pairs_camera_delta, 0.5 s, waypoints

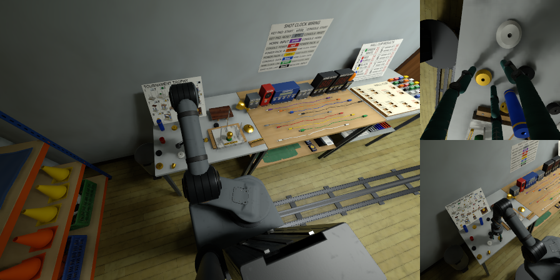R -104 83 947, 0 55 83, -96 -23 15, 70. Base. Head -17 56. Camera 1615, 0 -56 -83

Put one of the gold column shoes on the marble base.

position x=+0 y=+3 z=+4 rotation rx=+0.2 ry=+0.0 rz=+0.0 grip=-21 | base forward=+0 left=+0 turn_left=+0.0
